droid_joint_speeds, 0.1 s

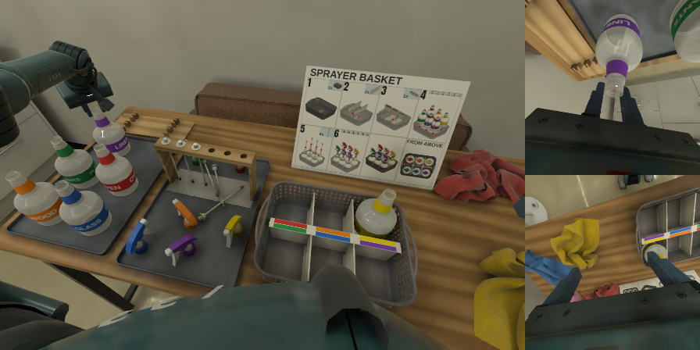R joints -18 123 23 120 -61 76 -142, 363 -315 1119, 0 0 -100, 0 100 0, 110. L joints 83 49 -101 29 -99 55 -136, 591 662 961, 27 42 -86, -83 56 1, 27. Torso joints 450. Base. Head 15 48. Camera 106 20 1377, 65 17 -74, 26 -97 0

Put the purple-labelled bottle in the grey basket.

[0.00, 0.00, 0.00, 0.00, 0.00, 0.00, 0.00, 0.00, 0.00, 0.00, 0.00, 0.00, 0.00, 0.00, 0.00, 0.82, 0.000, 0.000, 0.000, 0.00, 0.00, 0.00]
